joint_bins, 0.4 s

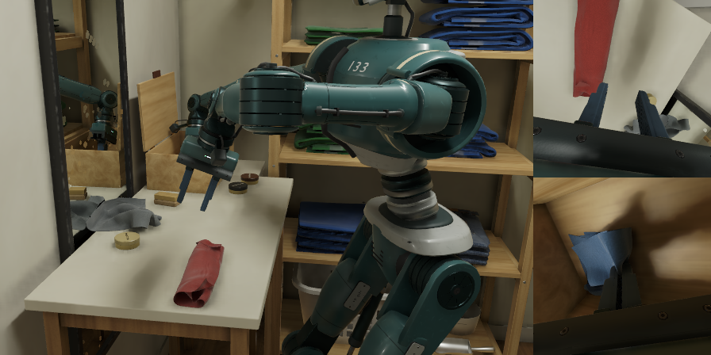R joints 64 69 -98 25 139 -83 -34, 365 -653 38, 14 40 -90, -33 -84 -43, 3. L joints 96 19 -102 111 -108 73 -9, 429 -10 161, 32 -12 -94, 91 -23 34, 38. Torso joints 411. Base. Camera 527 1046 542, -22 -93 -30, -97 22 2

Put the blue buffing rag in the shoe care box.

129 128 126 128 124 130 129 3 128 128 128 128 128 128 128 89 128 128 128 128
